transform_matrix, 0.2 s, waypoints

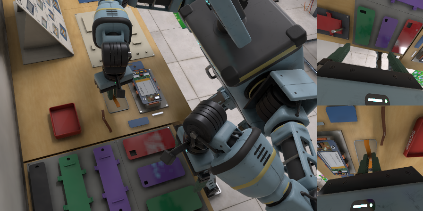R 491 -35 62, 1 -12 -99, 98 17 -1, 11. L 391 327 152, 0 0 -100, 0 -100 0, 110. Base. Camera 654 612 867, -29 -55 -79, -93 35 9
right matrix: -0.172 0.985 0.013 0.491 0.977 0.173 -0.122 -0.035 -0.123 -0.008 -0.992 0.062; gripper: 0.011
left matrix: 1.000 0.000 0.000 0.391 0.000 -1.000 0.000 0.327 0.000 0.000 -1.000 0.152; gripper: 0.110
base: 0.000 0.000 0.000

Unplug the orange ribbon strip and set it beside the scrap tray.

right matrix: -0.173 0.985 0.022 0.536 0.978 0.174 -0.113 -0.027 -0.115 0.002 -0.993 0.048; gripper: 0.009
left matrix: 1.000 0.000 -0.001 0.391 0.000 -1.000 -0.001 0.327 -0.001 0.001 -1.000 0.152
